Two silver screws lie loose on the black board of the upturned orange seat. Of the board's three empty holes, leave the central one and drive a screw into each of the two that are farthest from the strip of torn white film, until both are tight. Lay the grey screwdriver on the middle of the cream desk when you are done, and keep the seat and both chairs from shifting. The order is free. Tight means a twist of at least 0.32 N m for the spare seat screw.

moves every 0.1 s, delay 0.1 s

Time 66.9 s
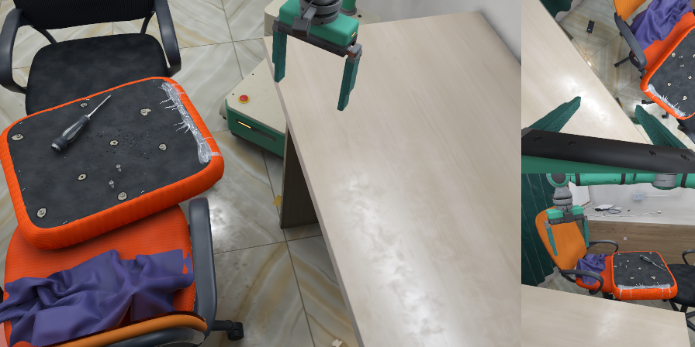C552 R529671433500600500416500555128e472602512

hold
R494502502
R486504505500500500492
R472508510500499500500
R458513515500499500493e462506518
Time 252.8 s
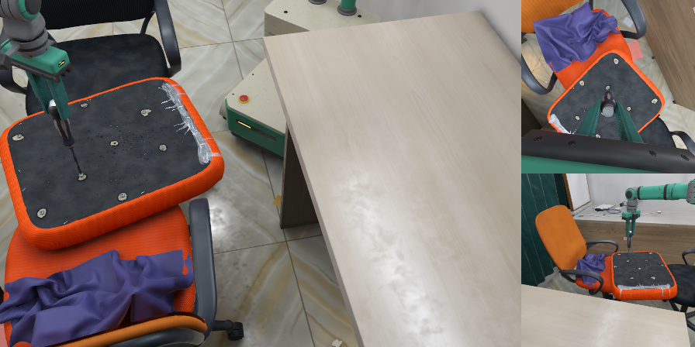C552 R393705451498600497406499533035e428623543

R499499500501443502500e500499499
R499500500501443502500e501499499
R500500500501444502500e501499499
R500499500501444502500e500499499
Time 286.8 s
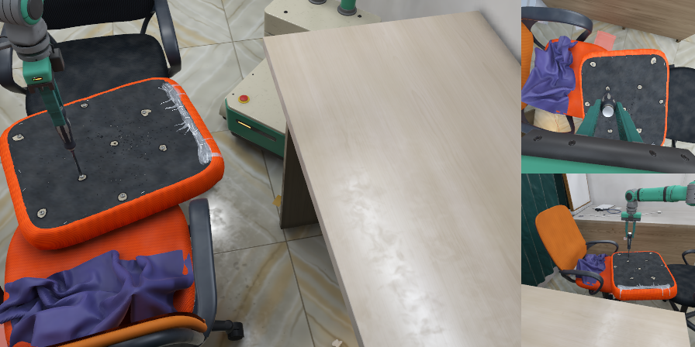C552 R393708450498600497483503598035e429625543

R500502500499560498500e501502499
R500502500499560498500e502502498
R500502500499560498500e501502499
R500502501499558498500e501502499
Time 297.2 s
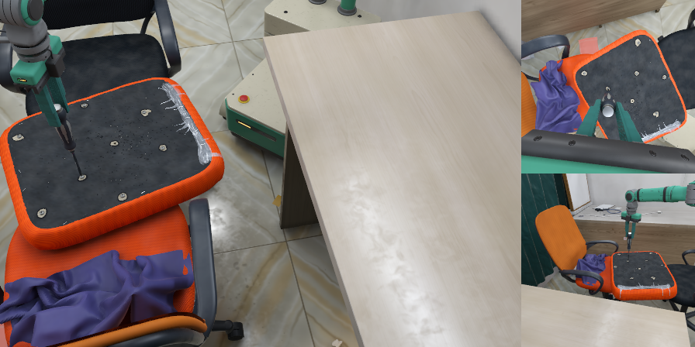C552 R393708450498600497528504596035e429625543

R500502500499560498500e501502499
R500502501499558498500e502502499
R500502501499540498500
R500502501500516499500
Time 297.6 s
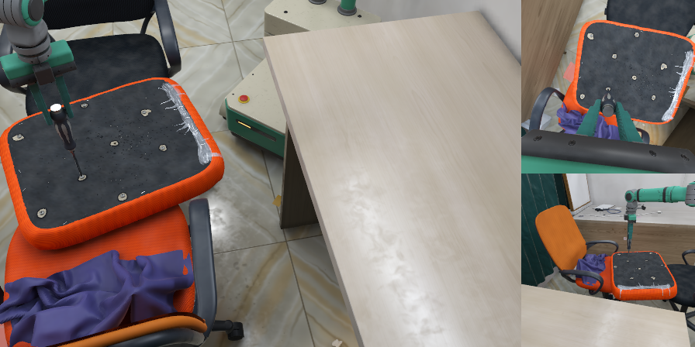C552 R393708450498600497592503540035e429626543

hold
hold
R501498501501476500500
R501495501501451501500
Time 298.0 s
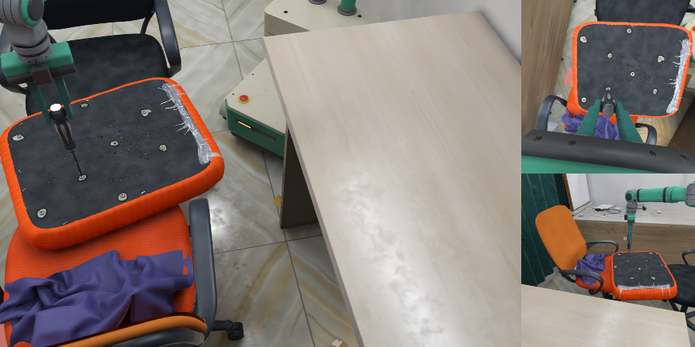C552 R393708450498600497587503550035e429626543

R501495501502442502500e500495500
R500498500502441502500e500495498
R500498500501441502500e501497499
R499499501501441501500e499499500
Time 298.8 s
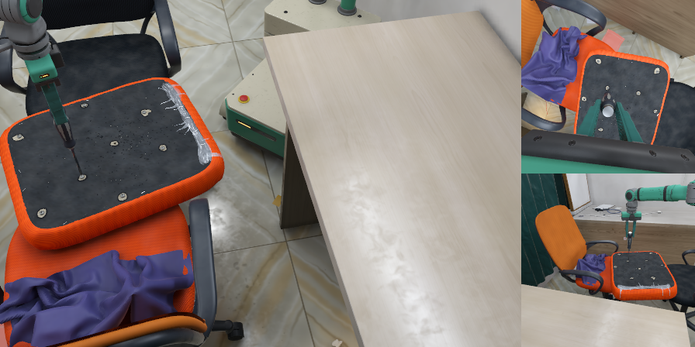C552 R393707451498600497442501582035e428625543

R499499500501442502500e500499499
R500500500501443502500e501499499
R500500500501444502500e501499499
R499499500501444502500e501499499
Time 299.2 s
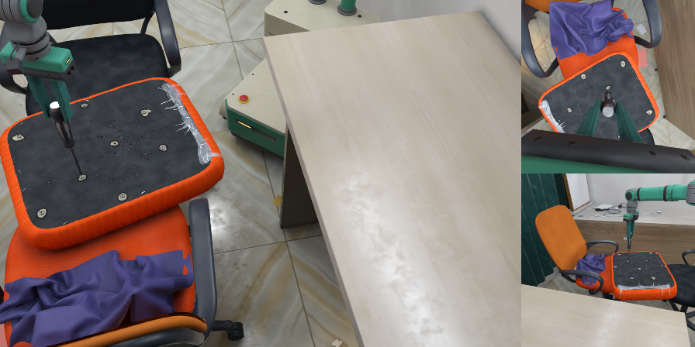C552 R393707451498600497400498509035e428624543

R500499500501443502500e501499499
R500500500501443502500e500499499
R500500499501444502500e501499499
R500499499501444502500e501499499
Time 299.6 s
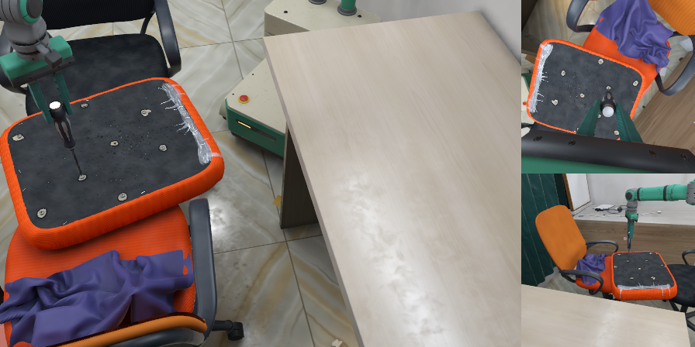C552 R393707451498600497435496424035e429624543

R500499500501444502500
R500499500501444502500
R500500500501443501500
R500500499501443501500e502498497
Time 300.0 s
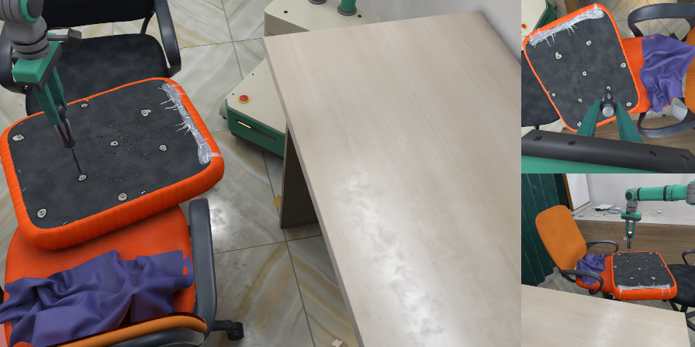C552 R393707451498600497504497400035e428624543

R500501500501455501500e501497498
R500504500500477501500
R499506500500504500500
R499503500499532499500
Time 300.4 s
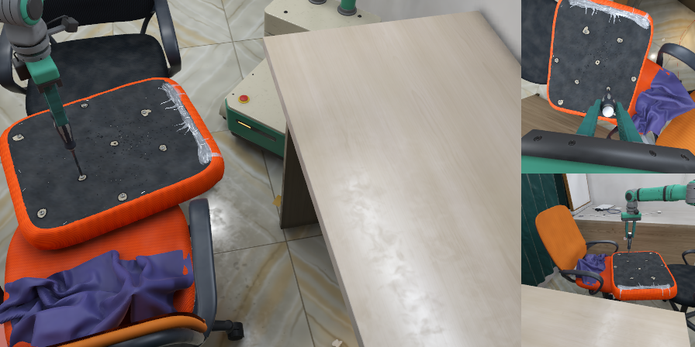C552 R393708450498600497552498415035e429624542

R500502500499550499500
R500502501499556498500e499500501
R500502501499557498500e500499500
R500502501499557498500e500501501
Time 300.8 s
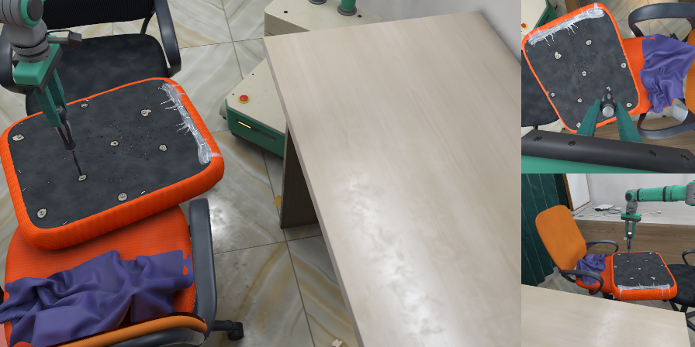C552 R393708451498600497473496404035e429624542

R500502501499557498500e500502500
R500502501499557498500e500501500
R501502501499557498500e500501500
R501502500499557499500e501502500
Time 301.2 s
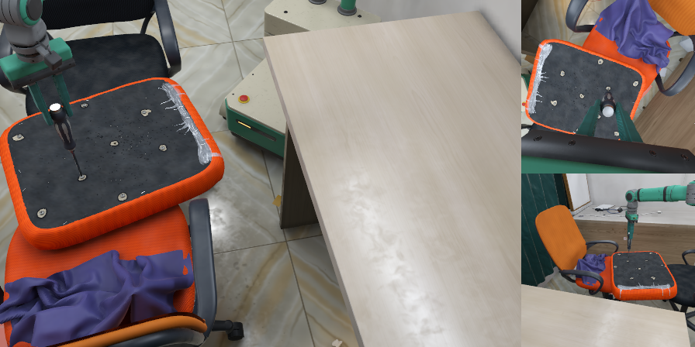C552 R393708451498600497415497448035e429625543

R501502501499557498500e501502499
R500502501499557498500e501501499
R500502501499557498500e501502499
R501502500499558498500e502502498
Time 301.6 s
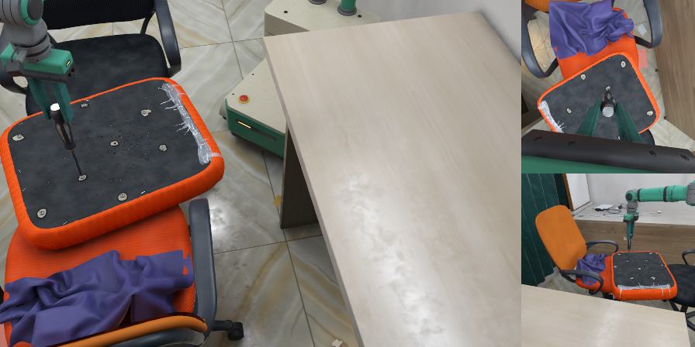C552 R393708451498600497408500539035e428625543

R501502500499559498500e502502498
R501502500499560498500e502502498
R501502500499560498500e502502499
R501502500499560498500e502502498
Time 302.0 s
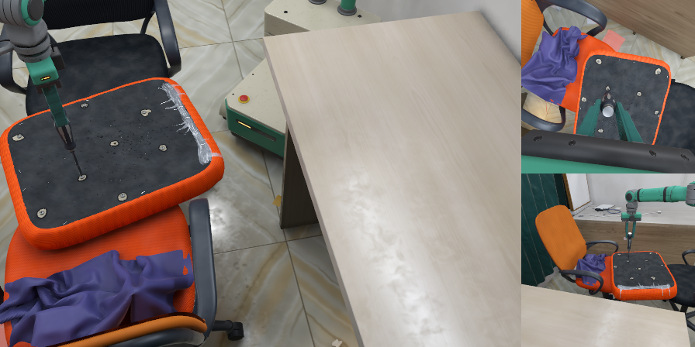C552 R393708451498600497462502592035e429625543

R501502500499560498500e502502498
R500502500499560498500e502502498
R500502500499560498500e502502499
R500502501499560498500e501502499
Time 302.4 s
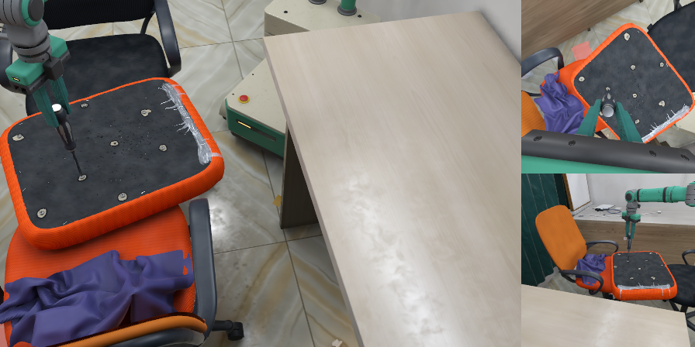C552 R393708450498600497548504588035e429626542

R500502501499558498500e501502499
R500502501499540498500e501501499
R501502500500516499500
hold
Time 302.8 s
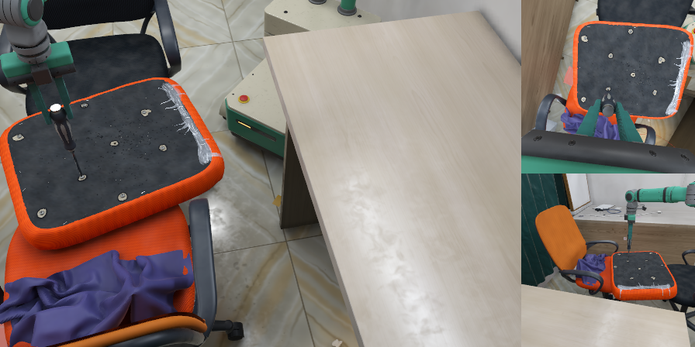C552 R393708450498600497593503538035e429626543

hold
R500498501501476500500
R501495501501451501500
R501495501501442501500
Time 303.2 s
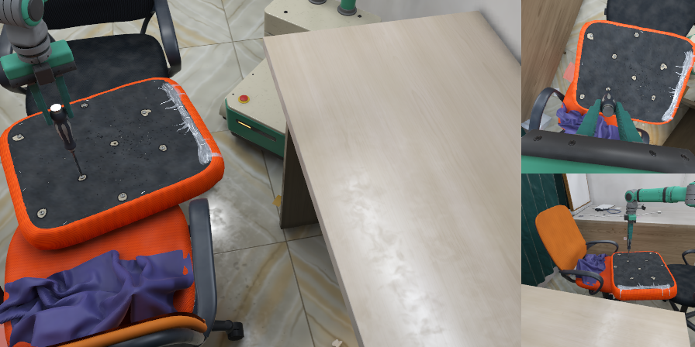C552 R393708450498600497574504567035e429626543

R500497500502441502500e500496499
R500499500502441502500e501495498
R500499500501441502500e500497500
R499499501501441501500e499499501
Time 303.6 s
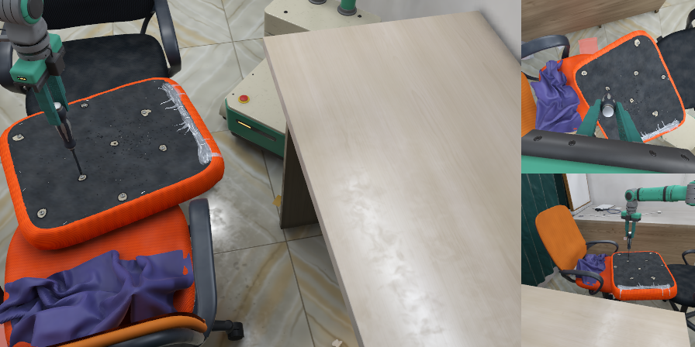C552 R393707451498600497494503600035e428625543

R500499501502441502500e500499500
R500500500502441502500e500499499
R500500500501441502500e500499500
R499499500501442501500e499499500
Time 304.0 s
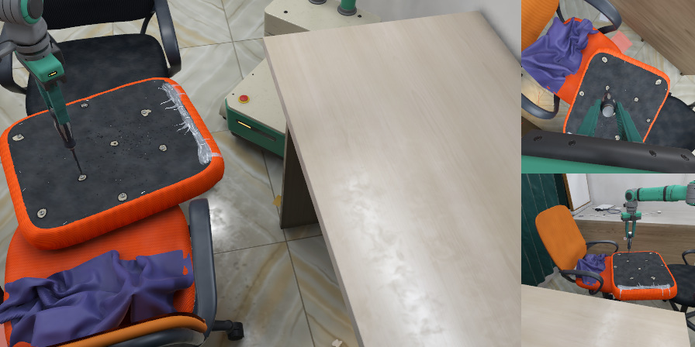C552 R393707451498600497419500559035e428625543

R500499500501443502500e500499500
R500499499501443502500e500499499
R499499500501443502500e500499500
R499500500501444502500e500499500
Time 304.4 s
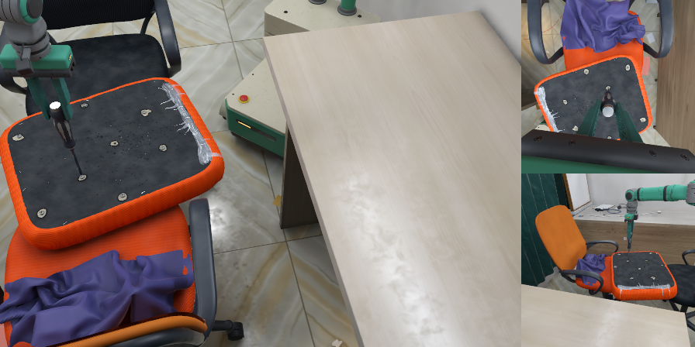C552 R393707451498600497401498487035e428624543

R500500500501444502500e500499500
R500499499501443502500e501499499
R500499499501443502500e501499499
R500500500501444502500e500500499
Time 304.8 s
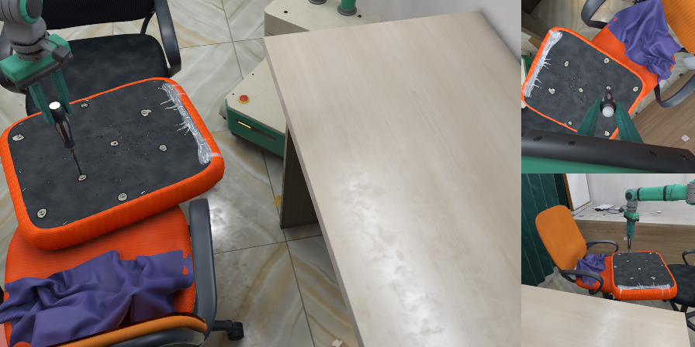C552 R393707451498600497453496412035e429624542

R500500500501444502500
R500499500501444501500
R500499500501444501500e501498498
R500501499501454502500e501498499
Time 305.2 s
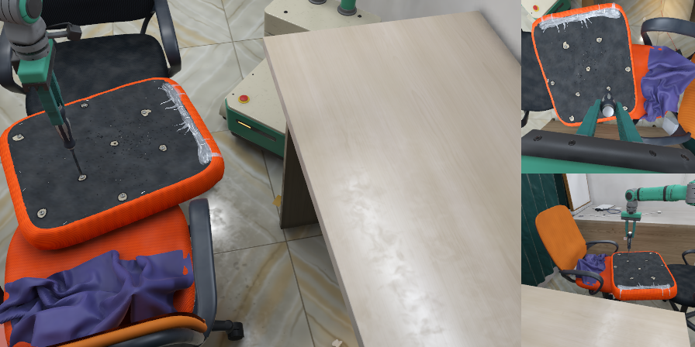C552 R393707451498600497535498406035e429624542

R500505500500476501500e501501499
R500507500500503500500
R499506500499529499500
R500506501499545499500
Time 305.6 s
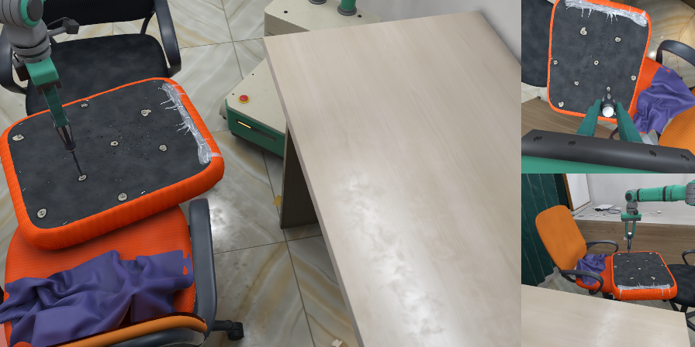C552 R393708450498600497537498407035e429625542

R500506501499551499500
R500506501499552498500e501502499
R500506501499552498500e501501499
R500506501499551498500e501503500
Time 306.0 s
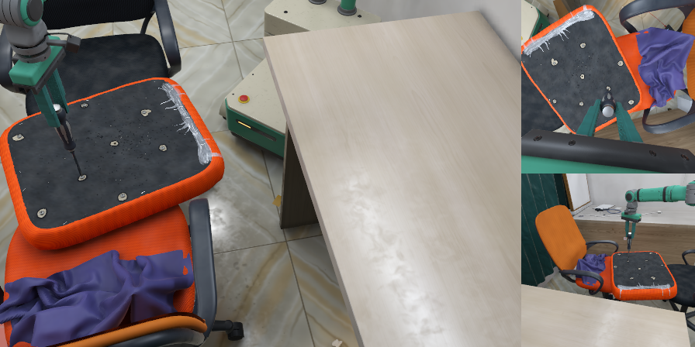C552 R393708450498600497463496407035e429625542

R501506501499551499500e500504500
R501506501499552498500e500503501
R500506501499552498500e500503500
R500506501499552498500e501504500
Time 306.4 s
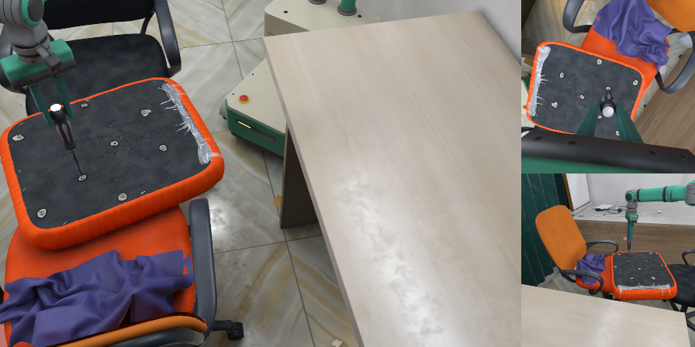C552 R393709451498600497409497458035e429625542

R501506501499552499500e501504500
R501506501499552499500e500504500
R500506501499552498500e501504500
R500506501499542498500e501503499
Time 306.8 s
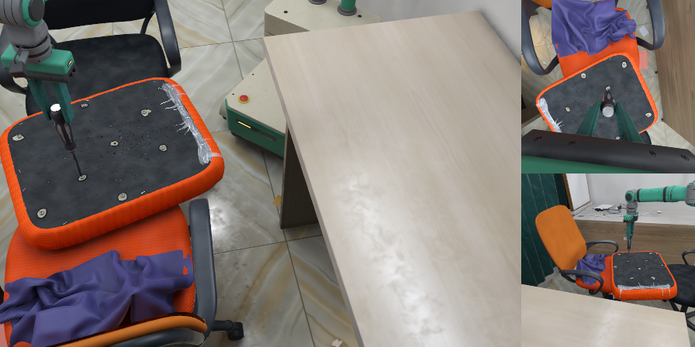C552 R393709451498600497406499533035e429625543

R501506501500522499500
hold
R500506501
hold
